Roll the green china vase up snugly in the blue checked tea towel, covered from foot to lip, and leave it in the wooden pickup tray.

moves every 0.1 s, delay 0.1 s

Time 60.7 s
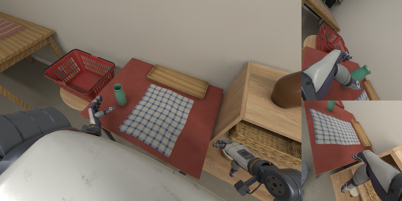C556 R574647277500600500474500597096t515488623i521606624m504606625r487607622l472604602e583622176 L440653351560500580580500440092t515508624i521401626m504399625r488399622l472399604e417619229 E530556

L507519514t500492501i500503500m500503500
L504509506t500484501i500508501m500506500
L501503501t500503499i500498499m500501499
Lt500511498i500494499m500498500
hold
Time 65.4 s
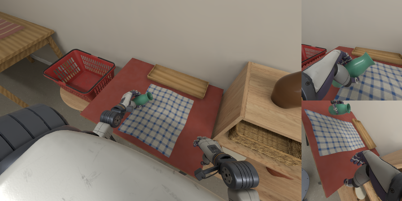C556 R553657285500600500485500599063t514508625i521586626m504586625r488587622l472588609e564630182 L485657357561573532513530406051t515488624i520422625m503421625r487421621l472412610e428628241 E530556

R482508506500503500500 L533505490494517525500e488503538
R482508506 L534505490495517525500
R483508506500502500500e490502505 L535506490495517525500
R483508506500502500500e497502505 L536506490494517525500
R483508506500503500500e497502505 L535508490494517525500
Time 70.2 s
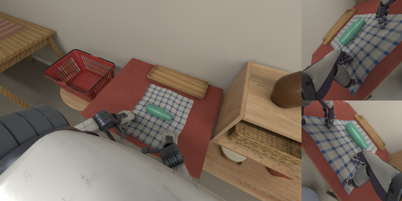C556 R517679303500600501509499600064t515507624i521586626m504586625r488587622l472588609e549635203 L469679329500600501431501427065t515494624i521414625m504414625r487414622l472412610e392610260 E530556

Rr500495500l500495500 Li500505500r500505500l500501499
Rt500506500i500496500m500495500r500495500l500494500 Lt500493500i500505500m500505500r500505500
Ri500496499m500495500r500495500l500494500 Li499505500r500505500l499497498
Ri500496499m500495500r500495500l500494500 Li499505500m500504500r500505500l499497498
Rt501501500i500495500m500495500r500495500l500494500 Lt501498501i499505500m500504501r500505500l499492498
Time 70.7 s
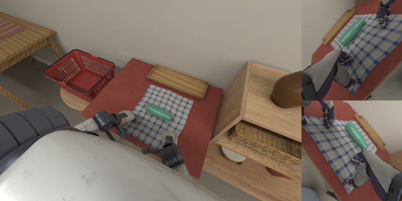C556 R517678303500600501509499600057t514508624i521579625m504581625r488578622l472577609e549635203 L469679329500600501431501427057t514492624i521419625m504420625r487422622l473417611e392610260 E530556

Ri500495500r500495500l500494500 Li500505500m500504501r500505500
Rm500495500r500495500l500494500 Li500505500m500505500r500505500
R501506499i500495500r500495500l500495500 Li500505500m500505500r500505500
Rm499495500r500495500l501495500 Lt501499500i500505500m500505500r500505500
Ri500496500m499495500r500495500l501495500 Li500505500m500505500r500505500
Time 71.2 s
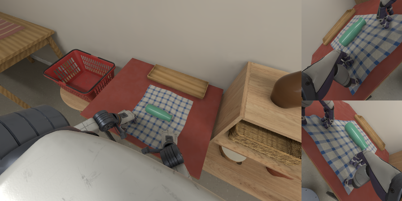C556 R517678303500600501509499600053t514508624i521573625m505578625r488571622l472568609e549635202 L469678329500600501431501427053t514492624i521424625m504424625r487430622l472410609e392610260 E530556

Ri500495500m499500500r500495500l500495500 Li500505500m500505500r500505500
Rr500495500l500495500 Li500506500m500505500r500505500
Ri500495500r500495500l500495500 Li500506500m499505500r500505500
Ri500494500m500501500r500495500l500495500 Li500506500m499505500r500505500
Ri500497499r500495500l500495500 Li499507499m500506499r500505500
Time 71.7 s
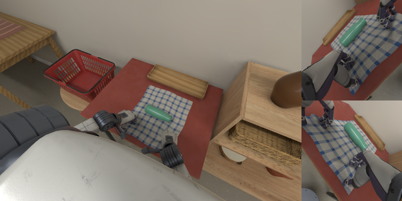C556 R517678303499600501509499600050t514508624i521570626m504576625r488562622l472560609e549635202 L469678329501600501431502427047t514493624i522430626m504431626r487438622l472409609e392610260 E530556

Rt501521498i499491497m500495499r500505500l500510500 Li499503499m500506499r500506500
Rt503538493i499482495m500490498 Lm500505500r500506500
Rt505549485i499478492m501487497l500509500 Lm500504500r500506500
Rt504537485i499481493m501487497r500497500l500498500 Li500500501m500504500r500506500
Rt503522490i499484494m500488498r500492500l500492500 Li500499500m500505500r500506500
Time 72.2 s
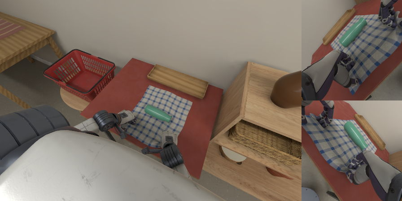C556 R517679303500600501509499600006t517540619i521554621m504568623r488566622l472568609e549635202 L469679329501600501431501427042t514492624i521432625m504438625r487446622l472409609e392610260 E530556

Rt503521490i500482494m500491499r500492500l500492500 Li500499500m500505500r500505500
Rt504523488i501479492m500493499r500492500l501493500 Lm500505500
Rt506525487i503478491m500493499r500494500l501494500 Lm500505500
Rt506527486i502476490m500493498r500495499l500495500 Lm500505500
Ri499476490m500492498r500495499l500495500 Lm500505500
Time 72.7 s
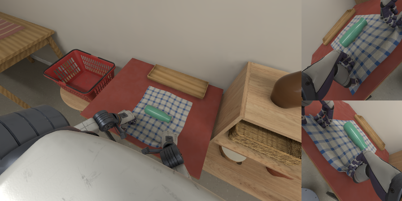C556 R517679303500600502509499600000t516542620i520553624m504555622r488554622l473556609e549635202 L469679329500600501431501427038t514492624i521433625m504446625r487453622l472409609e392610260 E530556

Rt505529484i498475489m501492497r500495500l500496500 Lt501487500i500503500m500502499r500491500
Rt505530483i498474488m501492497r500495500l500496500 Lt502469496i500512497m501505497l501501500
Rt505532482i497474487m500491497l500496500 Lt504454488i499520493m501509495r500494500l501502501
Lt505454483i499522491m501512494r500501500l500503501
Rt505533481i497474486m500491496 Lt504472487i499516494m501512496r500506500l500503501
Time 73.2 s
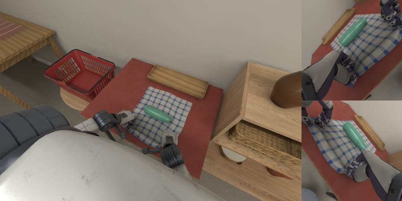C556 R517678303500600502510498600000t515541621i521550625m504552623r487548622l472549610e549635202 L469679329500600500431500427000t517462620i520447621m505453622r488446622l472411609e392610259 E530556

Rt505534481m501491496 Lr500506500l500502500
Rm502491496 Lt502475487i500516494r500505500l501500500
Rm502490495 Lt503473486i501518493l501500500
Rt505534480 Lt503472485i502519492
Lt503470485i502519492
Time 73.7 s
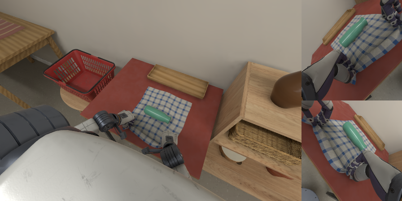C556 R517679303500600502509498600000t515542622i521550626m505552624r487547622l472548610e549635202 L469679329501600501431501427000t517462621i517448623m504457623r487453622l472412610e392610259 E530556

Lt503469484i500520491
Li500521490
Lt502469483
Lt502468482i498522489
hold
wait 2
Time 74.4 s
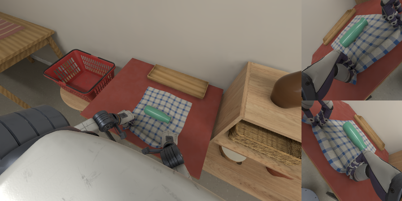C556 R517679303500600502509498600000t516542622i521550626m505552624r487547622l472548610e549635202 L469679329501600501431502427000t519462622i521449624m504457623r487453622l473414610e392609259 E530556

R501501502 L501500501
R503494505 L503493504
R506482510 L506482510
R509472515499500500500 L508472515t502468482
R513468523e507500528 L513469523
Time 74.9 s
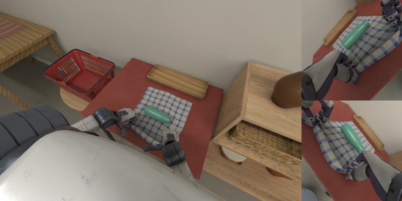C556 R519672306500600500509500600000t516543622i521550626m505552624r487547622l472548610e550635205 L471672332500600501431501427000t519461621i521449625m504458623r487453622l473414610e392609262 E530556

R517470531e520498539 L517471531
R522475539e523496544 L521475538i498523489
R525480543e526492547 L524479542
R525487544e526488545 L525486544
R525492545e521487541 L525492544t502467482i498523488
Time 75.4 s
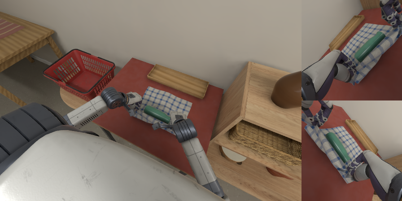C556 R530660325500600500509500600000t516543622i521550626m505552624r487547622l472548610e561632227 L482660351500600500431500427000t518462622i520449625m504458623r487453622l473414610e400614282 E530556

R525499545 L525499544500500500500
R524505543 L524505543
R521514538 L521514538
R518522531 L517521530
R513527523 L512526522
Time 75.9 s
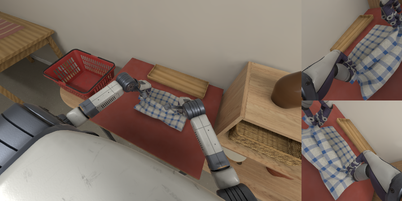C556 R540663344500600499509501600000t516543622i521550626m505552624r487547622l472548610e565627241 L492663370500600500431500427000t519460622i521448626m504458623r487453622l473413610e413618296 E530556

R510527517e505492513 L509527517i497524487
R507522512e508492510 L506522512
R505516508e508494508 L505515508
R503508503 L503507504
hold
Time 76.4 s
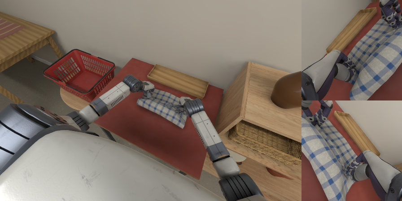C556 R545674351500600500509500600000t516543622i521550626m505552624r487547622l472548610e567623248 L496674377500600500431500427000t519460622i521448626m504458623r487453622l473413610e423621300 E530556

R500500499
hold
hold
L500501500
hold
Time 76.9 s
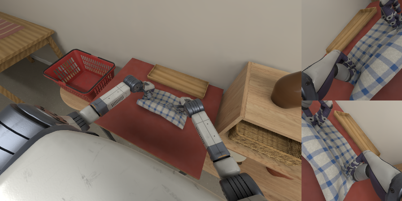C556 R545674351500600500509500600000t516543622i521550626m505552624r487547622l472548610e567623248 L496674377500600500431500427000t519460622i521448626m504458623r487453622l473413610e423621301 E530556

hold
hold
R500500502t505533481l500501500 L501500501t502469483i497524488
R500499503t503523488i498485493m499496497r499505501l499505500 L502499503t500478490i498515493m500499499r500495500l500503500
R500499504t501501499i500503498m499508500r500511501l498514501 L502499503t497498499i499497498m500486501r499488501l500507500
R500499504t500484503i500516501m499514501r499520500l499520500 L502499503t497514502i500483500m499475503r500481500l501512499
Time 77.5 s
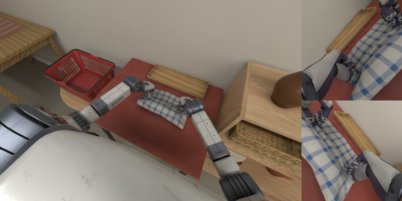C556 R545674352500600500509500600000t515543621i521551626m504553624r487550622l472552610e567622249 L497674378500600500431500427000t518460622i520447626m504456623r487450622l473416610e424621301 E530556

R500499504t500479503i500518499m500516501r500516499l501515500 L502499503t497518503i502483500m500481501r500487500l500508500
R500497504t500481503i500515500r501511499e506495505 L503497503t498516503i501487500m501486501
R501493503t500493500i500506499m500505500l501504499e512493506 L502493502t499506501i500496500m501494500r500494500l500503500
R502486502t500499500i500501500m500501500e512494505 L501487501t500501500l500503499
R501476500i500499500e509496503 L500477501i500501500
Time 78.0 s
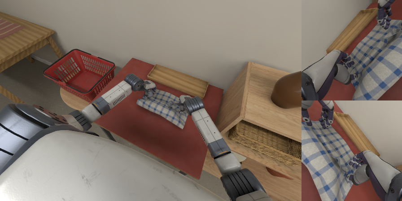C556 R545672354500600500509500600032t515524624i521570625m504570625r488570621l472570609e570620251 L498672379500600500431500427031t515476624i521430625m504431625r487432622l473427610e424620302 E530556

R500467498 L502469499
R501469487500498500500 L505469488503496498500
R502477473500497500500 L508475473506491495500
R503487461500496500500 L511485458509487493500e498521452
R503494455500495500500 L513494451512486492500e505525436
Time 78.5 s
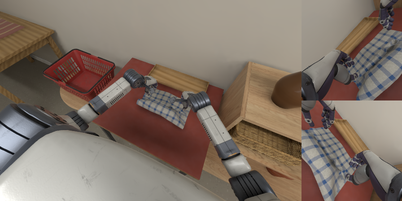C556 R546658347500600500507500600031t515524624i521570625m504570625r488570621l472571609e577622244 L500659372504600506438508422031t515476624i521431625m504430625r487430622l473428609e422623293 E530556

R503499453499495500500 L511502447513488491500
R502500453499495500500e513510460 L507506446513491491500
R502500454499495500500e511509459 L503510447514495491500
R502500454500495500500e512505459 L500513450514498492500
R502499454500495500500e515501459 L499512459511500494500e498492440
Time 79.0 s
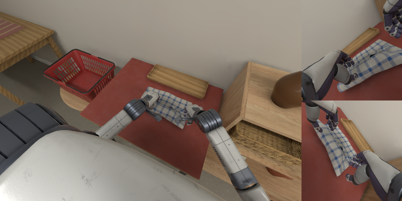C556 R547657323500600500498500600031t515524624i521570625m504570625r488570621l472571609e584626223 L505660347517594531455535418031t515476624i521431625m504430625r487430622l473428609e423629254 E530556

R502499453499495500500e516498460 L500509472507501496500e496491464
R503500454499496500500e516495459 L501505486504501498500e496495484
R503500455499496500500
R502500455499495500500
R502499456500495500500
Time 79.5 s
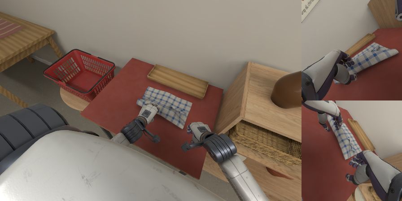C556 R548657299500600500490500599031t515524624i521570625m504570625r488570621l472571609e592623202 L505663337522589539456545422031t515476624i521431625m504430625r487430622l473428609e422627244 E530556

R501499465500496501500
R501500476
R501500489499499500500
R500501497
hold
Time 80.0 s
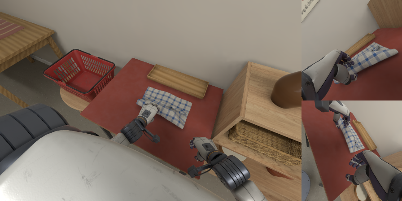C556 R549657286500600500485500599031t515524624i521570625m504570625r488570621l472571609e596620192 L505663337522589539456545422031t515476624i521431625m504430625r487430622l473428609e422627244 E530556

hold
hold
Lt505498500i500496501m500500501
Lt528485497i501476500m500487504r500495501l500499500
Lt547465485i503449490m499464503r498474501l497490500
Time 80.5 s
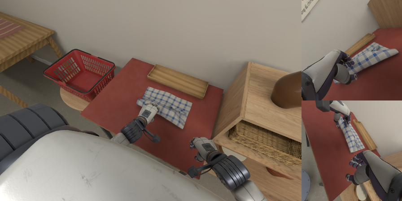C556 R549657286500600500485500599031t515524624i521570625m504570625r488570621l472571609e596620192 L505663337522589539456545422033t525472624i521422626m504427627r487429622l472428609e422627244 E530556

Lt545448469i505441477m500435488r497455496l492475495
Lt518442458i504458477m500436475r496444483l490461485
Lt493454464i502480484r497454476l492465481
Lt487474480i501492492m501487490
Lt491489492i501495494m501494494r499489489l499492493
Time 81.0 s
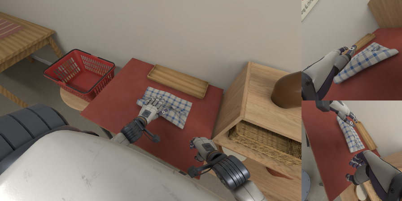C556 R549657286500600500485500599031t515524624i521570625m504570625r488570621l472571609e596620192 L505663337522589539456545422031t563402578i526361602m504351606r483362604l462385593e422627244 E530556

Lt494497499l499495494
L500505500t496499500i500498498r500498498
L499513499e498500503
L499524499e499500502
L499533499l500499500e507502496
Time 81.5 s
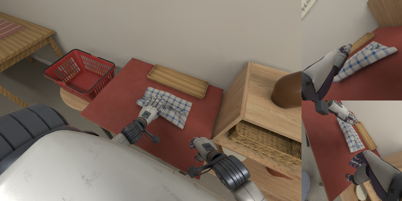C556 R549657286500600500485500599031t515524624i521570625m504570625r488570621l472571609e596620192 L504666337522589539456545422030t555396574i527357597m505347602r482355597l460378585e421627245 E530556

L500535499e515503492
L500530500e515504493
L501523501e513503496
L501519501
L504512507
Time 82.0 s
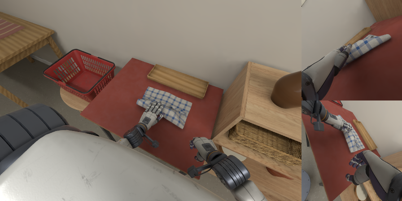C556 R549657286500600500485500599031t515524624i521570625m504570625r488570621l472571609e596620192 L505682337522589539456545422030t555396574i527356596m505347602r482354596l460377585e428628242 E530556

R500500500 L508507516
L514505527r500503503
L520505536i500502503
L523504541i500502503r500502502l500502501
L524503543r501500500l500503503
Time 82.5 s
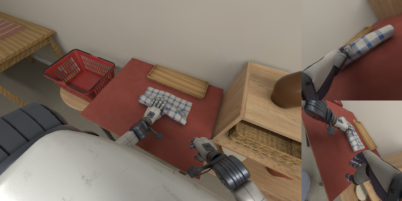C556 R549657286500600500485500599031t515524624i521570625m504570625r488570621l472571609e596620192 L511683349522589540456546423030t555396574i526356596m505347602r482356598l460375583e433632251 E530556

L523502542r500499500l500504504
L523503543i500499499r500499499l501505504
L523503543t500500502l501502501
L523503544i500500499r500499498l500498496e523497546
L523502543r500498497l499496494e525494544
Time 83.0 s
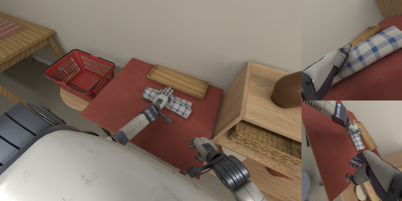C556 R549657286500600500485500599031t515524624i521570625m504570625r488570621l472571609e596620192 L524683371522589540456545422029t556396573i527356597m505347602r483357600l461382591e444634273 E530556

L523502543t499501502i500500499l499496496
L522503543
L523504543l500498497
L522504541l500498497
L520504537t501500500l500499499
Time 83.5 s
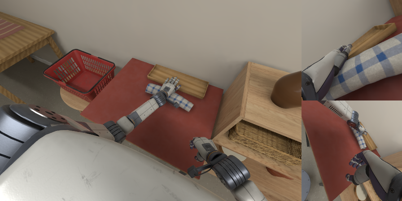C556 R549657286500600500485500599031t515524624i521570625m504570625r488570621l472571609e596620192 L537682395522590539456544422030t555397575i527357596m505347602r483358601l460377585e462627298 E530556

L515503529t501500499
L510503519
L505500510t500499499
L502495504
L500488502
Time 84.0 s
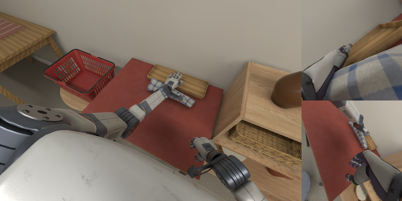C556 R549657286500600500485500599031t515524624i521570625m504570625r488570621l472571609e596620192 L542683403522590539456544422029t556396574i527357596m505347602r483358601l460377585e472621306 E530556

L500480501
L499475499
L497471496499500500500
L494470489497500501500
L488472478494500503500
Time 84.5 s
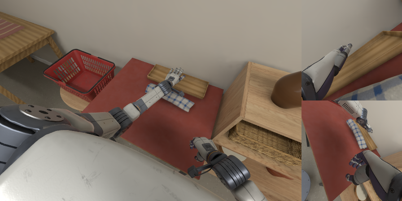C556 R549657286500600500485500599031t515524624i521570625m504570625r488570621l472571609e596620192 L540670402521590538456543421029t556396574i527357596m505347602r483358601l460377585e462623307 E530556

L483475469492500505500
L481475465492500505500
L483478469492500504500
L486483476493500503500
L491489485496500502500
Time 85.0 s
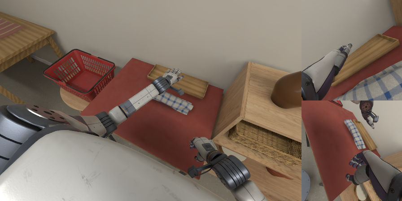C556 R549657286500600500485500599031t515524624i521570625m504570625r488570621l472571609e596620192 L532658386515596526453530417029t556396574i527357596m505347602r483358601l460377585e448625303 E530556

hold
L499499499499500501500
hold
hold
hold
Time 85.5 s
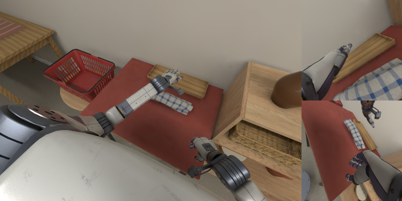C556 R549657286500600500485500599031t515524624i521570625m504570625r488570621l472571609e596620192 L531657384513596524453527416029t556396574i527357596m505347602r483358601l460377585e446625303 E530556

hold
hold
hold
hold
L496505493501500499500
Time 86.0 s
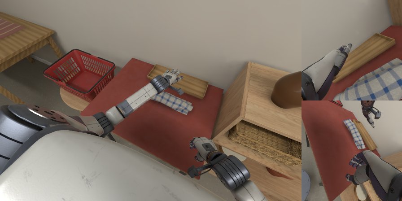C556 R549657286500600500485500599031t515524624i521570625m504570625r488570621l472571609e596620192 L531657384513596524453527416029t556396574i527357596m505347602r483358601l460377585e446625303 E530556

L491511484503500498500
L485518473504500498500
L481522467505500497500
L480525464506500497500
L480526463506500497500
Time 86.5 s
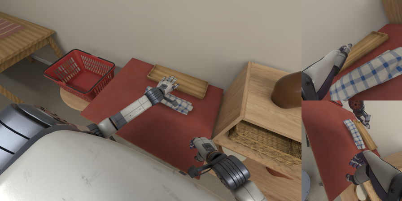C556 R549657286500600500485500599031t515524624i521570625m504570625r488570621l472571609e596620192 L524665373517594530454534418029t556396574i527357596m505347602r483358601l460377585e440629292 E530556

L480525463505500497500
L480526464505500497500
L485525473504500498500
L491525482503500498500
L496522492
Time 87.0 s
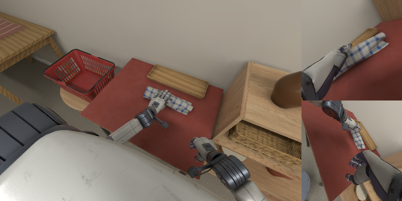C556 R549657286500600500485500599031t515524624i521570625m504570625r488570621l472571609e596620192 L515679357522590539456544422029t556396574i527357596m505347602r483358601l460377585e433633265 E530556

L500519500
L506512512
L512508522499500501500i500500501r499499498
L518506534r499500499
L523506541
